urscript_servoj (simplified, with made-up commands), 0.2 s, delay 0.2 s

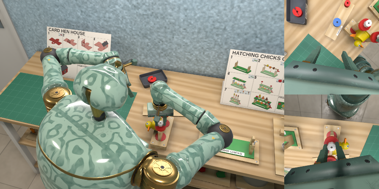R joints 83 12 -81 108 120 -124 -87, 393 6 922, 0 0 -100, -68 73 0, 25. L joints 94 66 -84 131 -126 90 3, 431 229 971, 25 -19 -95, -59 -81 0, 68. Torso joints 290. Base. Camera -206 -477 1913, 50 49 -72, 66 -75 -5
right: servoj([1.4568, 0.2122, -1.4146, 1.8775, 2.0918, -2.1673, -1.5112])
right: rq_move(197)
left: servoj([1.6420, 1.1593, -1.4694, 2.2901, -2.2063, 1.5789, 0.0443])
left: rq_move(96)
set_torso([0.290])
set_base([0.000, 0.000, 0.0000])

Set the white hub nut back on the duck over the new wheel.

right: servoj([1.5817, 0.2246, -1.5436, 1.8798, 2.0698, -1.9688, -0.6896])
right: rq_move(255)
left: servoj([1.6433, 1.1600, -1.4684, 2.2903, -2.2049, 1.5800, 0.0433])
